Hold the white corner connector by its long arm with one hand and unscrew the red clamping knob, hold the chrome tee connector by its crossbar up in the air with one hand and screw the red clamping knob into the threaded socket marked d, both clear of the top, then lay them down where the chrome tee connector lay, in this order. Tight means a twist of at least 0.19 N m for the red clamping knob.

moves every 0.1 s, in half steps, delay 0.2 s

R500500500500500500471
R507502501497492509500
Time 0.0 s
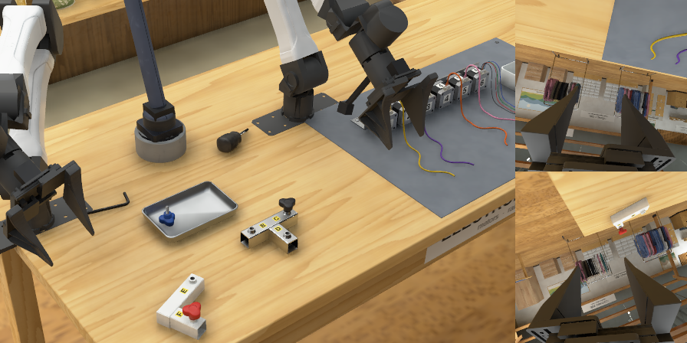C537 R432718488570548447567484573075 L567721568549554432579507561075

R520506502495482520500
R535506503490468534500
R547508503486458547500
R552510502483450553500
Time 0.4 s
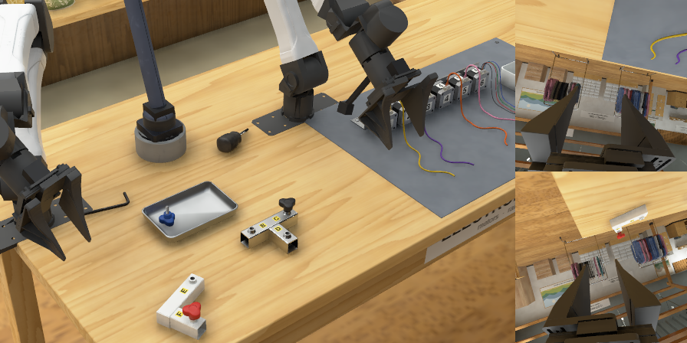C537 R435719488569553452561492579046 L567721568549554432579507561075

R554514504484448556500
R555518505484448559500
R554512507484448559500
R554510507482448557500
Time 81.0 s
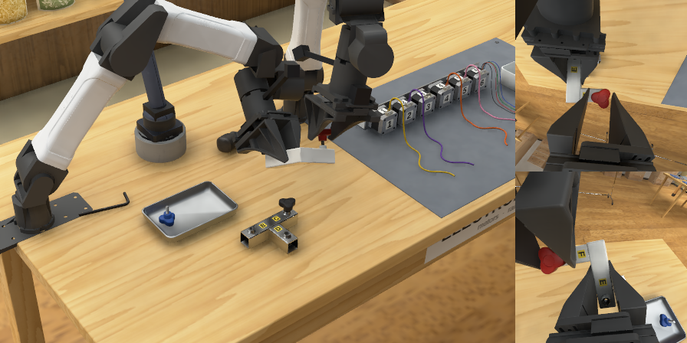C537 R515713537525547415421459454025 L526706547482594472583530547027

L496492499489408582500
L496492499489406585500
L497492500490410584500
L500492500490420575500
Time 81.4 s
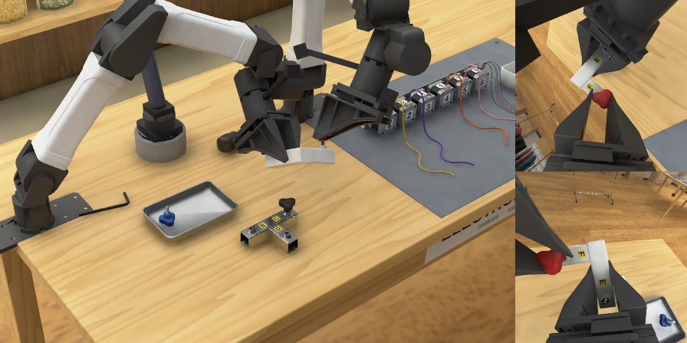C537 R515713537525547415421459454025 L526705546462578450525561575027

L499494501492438558500
L496496502493462537513
L494498503497502503500
L493500504503538470500
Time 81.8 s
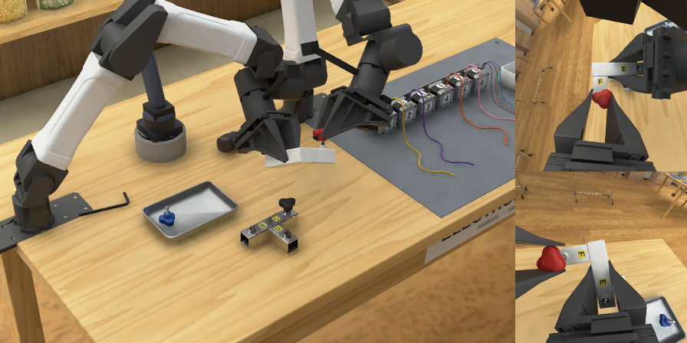C537 R515713537525547415421459454025 L526704545465554424451558565027

L493500502508568442500
L497502503509586426500
L497506506510594419500
L497510509513594419500
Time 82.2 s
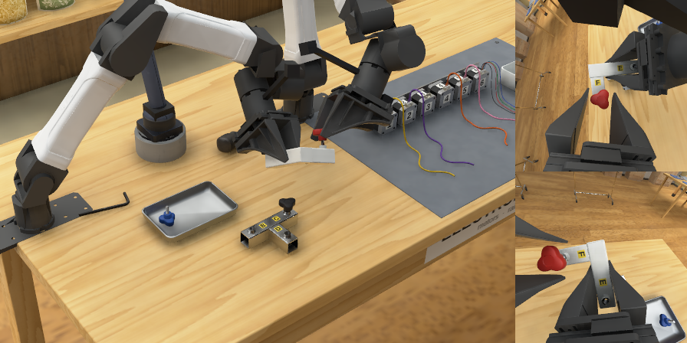C537 R515713537525547415421459454025 L526704546460561432473563573040

L499510507514592420500
L503510506512584426500
L503508506509566443500
L503504503506540464485
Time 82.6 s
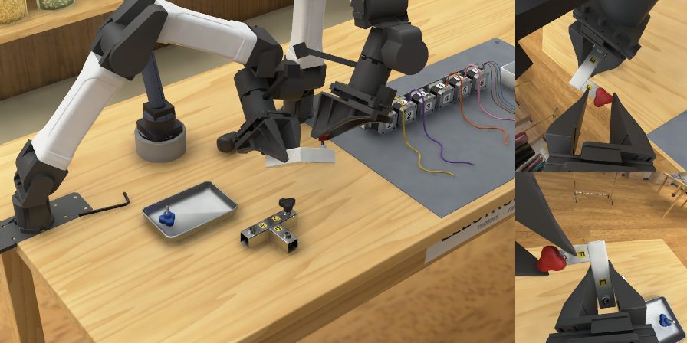C537 R515713537525547415421459454025 L525706546468586461555550567040

L500500500501502499500
L497496497497464530500
L493494496492434558500
L493492496490414575500
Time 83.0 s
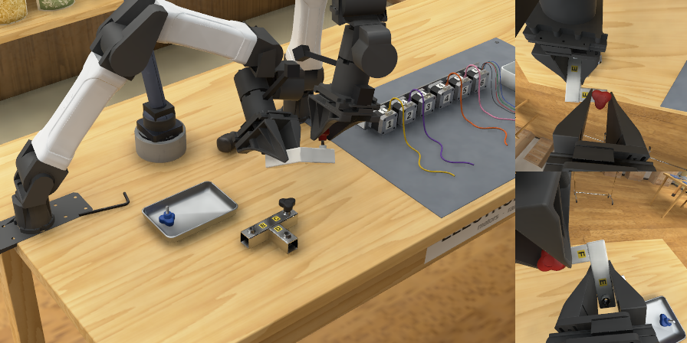C537 R515713537525547415421459454025 L526707547481594472582531549029

L493490496489406585496
L496490496488404587500
L499490499489408582500
L501490499488418574500
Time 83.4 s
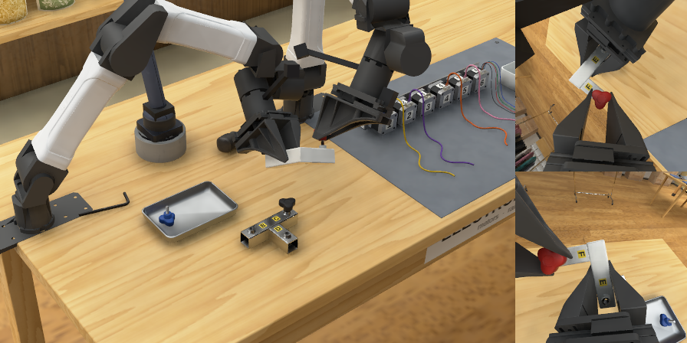C537 R515713537525547415421460454025 L526705546461578451525560576029

L500492500491438557500
L499494501493464537511
L499496501497502503500
L493498502502538469500
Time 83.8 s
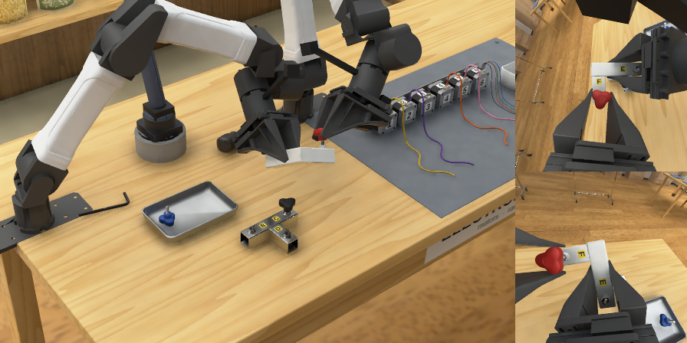C537 R515712537525547415421460454025 L526704546464554424451558565029

L493500502506566440500
L497502503507584425500
L496506504511596418500
L496510507513598416500
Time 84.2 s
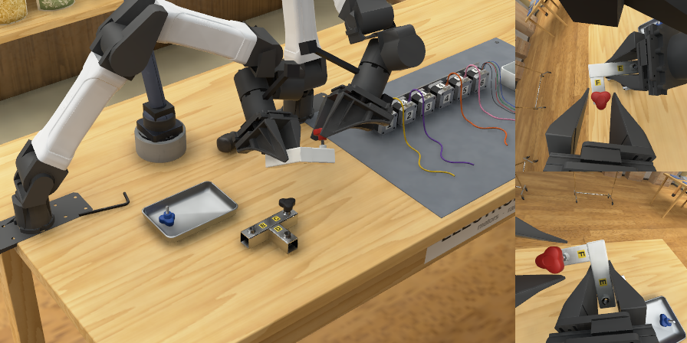C537 R515712537525547415421460454025 L526704546460561431472563572040

L499510507514592420500
L502510507513582427500
L504508504509564443500
L503504503506540464485
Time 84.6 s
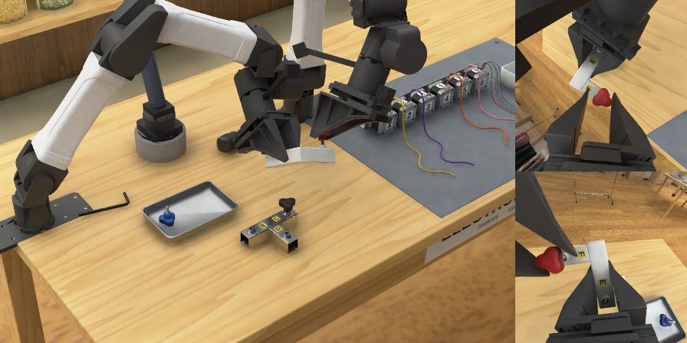C537 R515712537525547415421460454025 L525705547468586461555550566040

L500500500501502499500
L494496497495466531500
L490492493491434560500
L488490492489414577500
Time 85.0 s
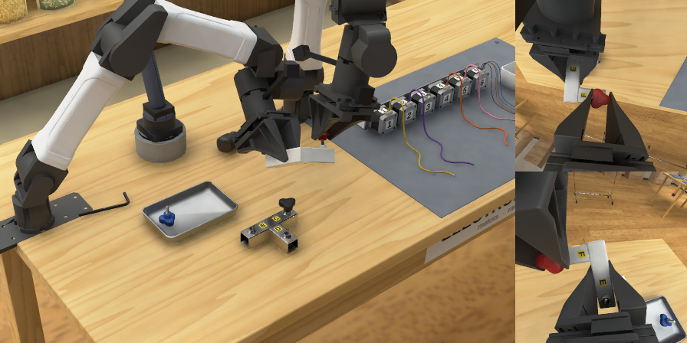C537 R515712537525547415421460454025 L527707547482594472582530549027

L491488492488406587500
L494488492486406585500
L498488493486410580500
L501488496486418574500
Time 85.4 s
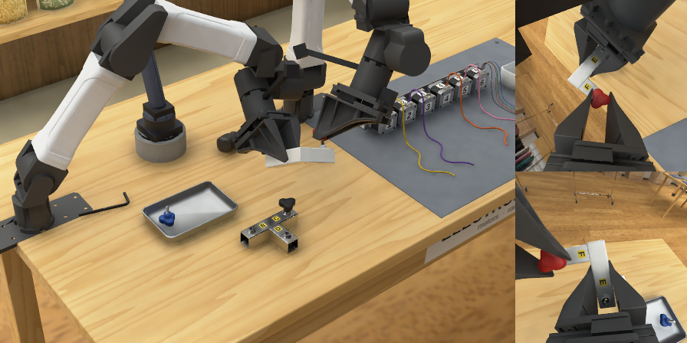C537 R515712537525547415421460454025 L526706547461578451524560577027

L503490497489438558500
L500492500491462536513
L497494500496500502500
L499498501502536469500
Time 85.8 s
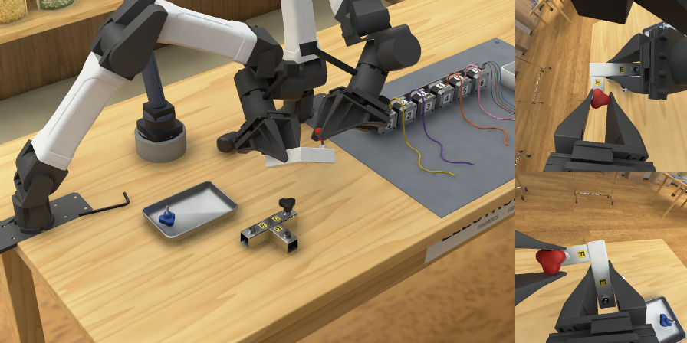C537 R515712537525547415421460454025 L526705546464555424451558565027

L494500500506568440500
L497502503509586426500
L497506506511594418500
L499512507513594419500
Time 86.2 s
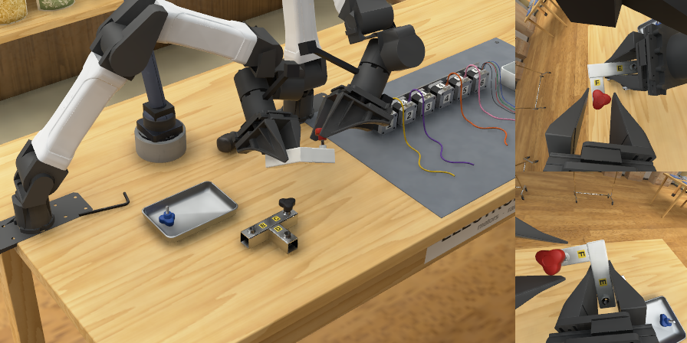C537 R515712537525547415421460454025 L525704546460561432473563573040

L500512508514592420500
L504510507512584426500
L504506504509564443500
L503504503506540464485
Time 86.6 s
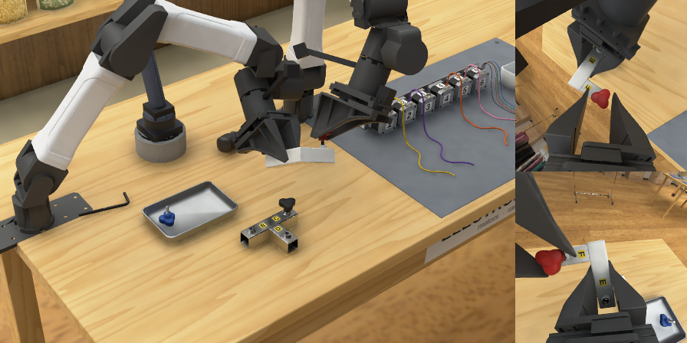C537 R515712537525547415421460454025 L526706547468587461555550567040

L499500499501502499500
L494496497495466531500
L493494496492434558500
L493492496490414575500
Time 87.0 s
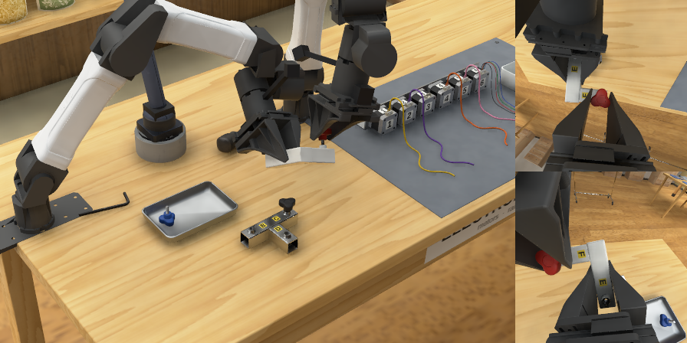C537 R515712537525547415421460454025 L526707547481594472582531549029

L493490496489406585496
L496490496489406585500
L498488496489410582500
L500488497488418574500
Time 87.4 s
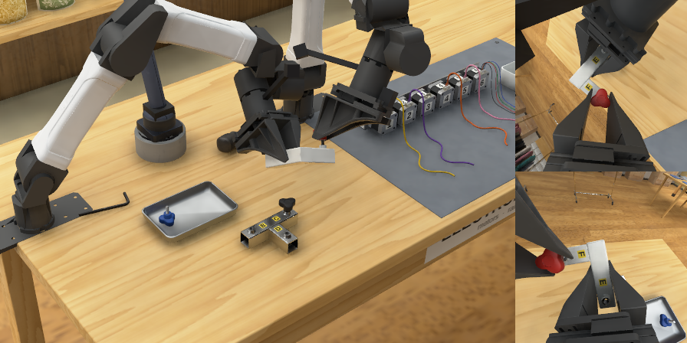C537 R515712537525547415421460454025 L526706546461578450524561576029

L500490500489438558500
L500492500491460539511
hold
hold
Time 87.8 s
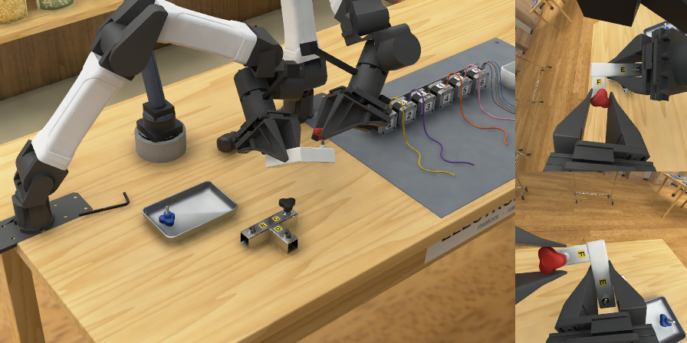C537 R515712537525547415421459454025 L526704546465555424450557565029

L497500503
hold
hold
hold
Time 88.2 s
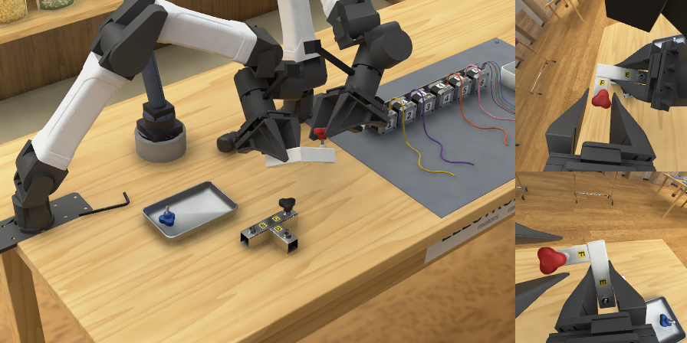C537 R515712537525547415421459454025 L526704545467550420441555559040

L497500503501522482500
L496502504503544462500
L496500502506568440500
L496502504509584426500
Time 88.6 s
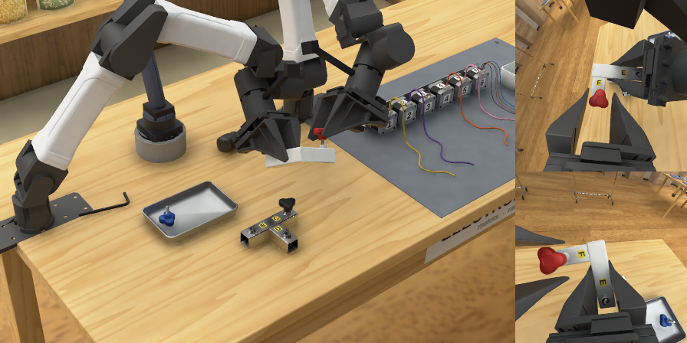C537 R515712537525547415421459454025 L526704546464554424451558565040

L499504504511592420500
L497508506514596417500
L500510506514592420500
L503508506512584426500
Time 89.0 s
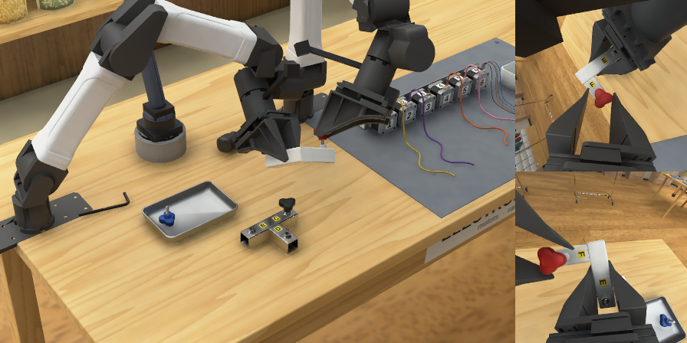C537 R515712537525547415421459454025 L525705546461578450526561575040

L503506506509564443500
L503502503506540464485
L500500500500500500500
L499500499497464530500
